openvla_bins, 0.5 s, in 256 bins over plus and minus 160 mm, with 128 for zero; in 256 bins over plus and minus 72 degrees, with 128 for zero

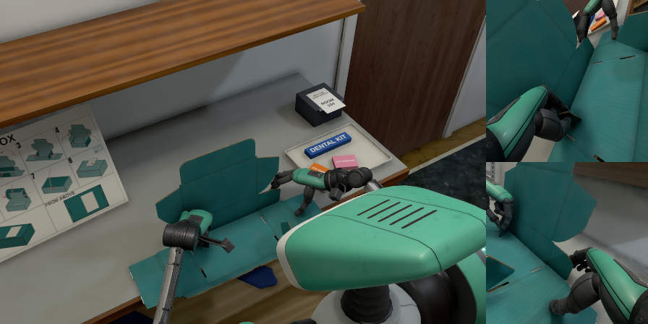R 122 107 1424, -48 67 57, -74 -65 15, 79, tips 20 2 125, 21 95 126, 4 95 125, -12 95 122, -27 93 108. L -102 201 1320, -3 60 80, -23 78 -59, 0, tips 11 -45 120, 16 -56 124, 7 -46 60, -10 -43 56, -22 -42 51. Base. Camera 1110, -1 -71 -70

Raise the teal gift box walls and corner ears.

121 143 113 170 104 87 225 124 125 127 128 128 128 128 128 128 128 128 128 128 128 128 128 128 128 128 128 128 0 128 128 128 128 128 128 128 128 128 128 128 128 128 128 128 128 128 128
